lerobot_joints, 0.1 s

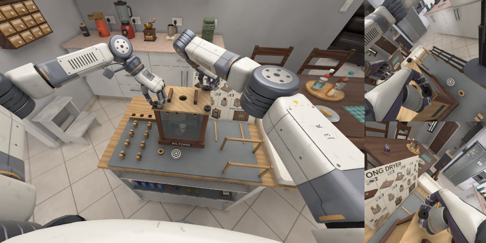R joints 91 -8 -90 37 59 -112 120, 676 -51 311, 1 0 -100, 13 -99 1, 20, tips 13 28 124, 24 63 125, 6 63 125, -11 43 56, -22 41 51. L joints 91 46 -88 87 124 -75 -65, 539 165 311, 0 0 -100, 21 98 0, 20, tips 15 -29 124, 24 -63 125, 6 -64 125, -10 -43 56, -22 -42 51. Torso joints 869. Base. Head 6 50. Camera 127 8 696, 64 7 -76, 11 -99 0
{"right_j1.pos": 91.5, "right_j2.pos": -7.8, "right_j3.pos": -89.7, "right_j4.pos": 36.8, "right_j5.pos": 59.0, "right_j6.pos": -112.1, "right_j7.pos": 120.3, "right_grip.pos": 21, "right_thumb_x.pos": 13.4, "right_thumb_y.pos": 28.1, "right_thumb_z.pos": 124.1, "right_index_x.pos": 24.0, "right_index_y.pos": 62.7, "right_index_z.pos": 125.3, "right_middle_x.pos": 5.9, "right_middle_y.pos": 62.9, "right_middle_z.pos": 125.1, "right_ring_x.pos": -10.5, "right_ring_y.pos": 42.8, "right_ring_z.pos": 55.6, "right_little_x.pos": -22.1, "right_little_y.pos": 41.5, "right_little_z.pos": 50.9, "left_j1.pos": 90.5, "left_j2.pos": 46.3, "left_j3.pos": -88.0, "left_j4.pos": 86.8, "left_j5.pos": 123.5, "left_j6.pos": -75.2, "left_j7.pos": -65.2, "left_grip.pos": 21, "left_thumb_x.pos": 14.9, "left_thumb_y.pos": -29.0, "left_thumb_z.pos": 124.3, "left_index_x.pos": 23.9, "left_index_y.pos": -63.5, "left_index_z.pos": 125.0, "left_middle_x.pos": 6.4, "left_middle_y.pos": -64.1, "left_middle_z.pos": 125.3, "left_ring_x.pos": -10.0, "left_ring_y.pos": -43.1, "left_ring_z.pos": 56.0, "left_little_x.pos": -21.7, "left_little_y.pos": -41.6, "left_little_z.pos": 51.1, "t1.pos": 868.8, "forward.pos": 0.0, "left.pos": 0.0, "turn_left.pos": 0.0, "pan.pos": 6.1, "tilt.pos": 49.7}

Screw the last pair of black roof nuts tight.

{"right_j1.pos": 91.6, "right_j2.pos": -8.0, "right_j3.pos": -89.6, "right_j4.pos": 36.1, "right_j5.pos": 59.1, "right_j6.pos": -112.1, "right_j7.pos": 119.8, "right_grip.pos": 5, "right_thumb_x.pos": 17.4, "right_thumb_y.pos": 45.1, "right_thumb_z.pos": 119.1, "right_index_x.pos": 22.7, "right_index_y.pos": 54.9, "right_index_z.pos": 122.9, "right_middle_x.pos": 5.6, "right_middle_y.pos": 55.3, "right_middle_z.pos": 122.1, "right_ring_x.pos": -10.8, "right_ring_y.pos": 43.0, "right_ring_z.pos": 55.3, "right_little_x.pos": -21.4, "right_little_y.pos": 40.6, "right_little_z.pos": 51.8, "left_j1.pos": 90.6, "left_j2.pos": 46.3, "left_j3.pos": -88.1, "left_j4.pos": 86.9, "left_j5.pos": 123.4, "left_j6.pos": -75.2, "left_j7.pos": -65.0, "left_grip.pos": 5, "left_thumb_x.pos": 15.4, "left_thumb_y.pos": -45.8, "left_thumb_z.pos": 119.3, "left_index_x.pos": 22.7, "left_index_y.pos": -56.1, "left_index_z.pos": 122.8, "left_middle_x.pos": 6.3, "left_middle_y.pos": -56.5, "left_middle_z.pos": 122.3, "left_ring_x.pos": -10.4, "left_ring_y.pos": -42.7, "left_ring_z.pos": 55.9, "left_little_x.pos": -21.1, "left_little_y.pos": -40.8, "left_little_z.pos": 51.8, "t1.pos": 869.0, "forward.pos": 0.0, "left.pos": 0.0, "turn_left.pos": 0.0, "pan.pos": 6.2, "tilt.pos": 49.6}
